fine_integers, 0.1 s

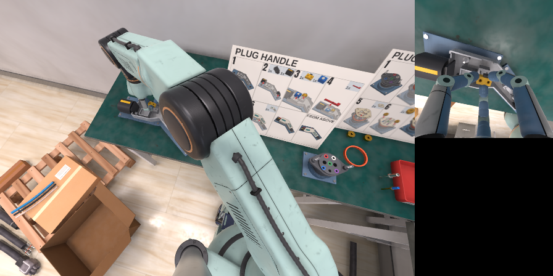R 259 599 78, 1 1 -100, -3 -100 -1, 19, tips 0 -19 145, 15 9 145, -14 8 144. Base. Camera 27 235 642, 32 16 -93, 45 -90 0
25867,59919,7772,-31301,483,-87,1881,0,-1872,14518,1528,888,14542,-1389,759,14449,0,0,0

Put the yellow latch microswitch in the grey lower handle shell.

25865,59923,7155,-31272,436,-205,435,0,-1322,14272,783,446,14189,-808,457,14163,2,5,0
